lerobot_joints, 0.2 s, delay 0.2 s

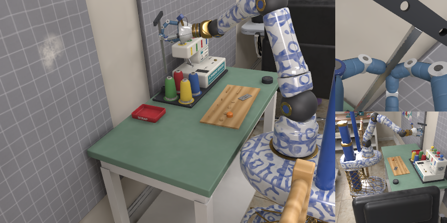R joints 34 21 3 101 110 52 -42, 680 -164 1083, 95 29 -8, 29 -95 7, 6, tips 0 -16 132, 5 5 132, -7 6 131. Torso joints 381. Base. Camera -83 960 1470, 49 -72 -50, -85 -51 -10
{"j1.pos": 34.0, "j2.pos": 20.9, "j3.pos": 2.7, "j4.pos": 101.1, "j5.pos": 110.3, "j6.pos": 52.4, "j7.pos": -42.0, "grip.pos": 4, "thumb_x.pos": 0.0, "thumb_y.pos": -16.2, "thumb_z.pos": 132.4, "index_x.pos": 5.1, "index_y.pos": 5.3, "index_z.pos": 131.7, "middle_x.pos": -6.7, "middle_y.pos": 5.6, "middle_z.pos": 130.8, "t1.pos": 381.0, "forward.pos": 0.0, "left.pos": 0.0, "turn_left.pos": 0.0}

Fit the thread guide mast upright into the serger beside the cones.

{"j1.pos": 28.9, "j2.pos": 30.4, "j3.pos": 2.2, "j4.pos": 104.2, "j5.pos": 142.7, "j6.pos": 52.6, "j7.pos": -71.4, "grip.pos": 0, "thumb_x.pos": 0.0, "thumb_y.pos": -4.5, "thumb_z.pos": 125.2, "index_x.pos": -1.9, "index_y.pos": -8.7, "index_z.pos": 121.7, "middle_x.pos": 3.6, "middle_y.pos": -1.5, "middle_z.pos": 121.5, "t1.pos": 381.0, "forward.pos": 0.0, "left.pos": 0.0, "turn_left.pos": 0.0}
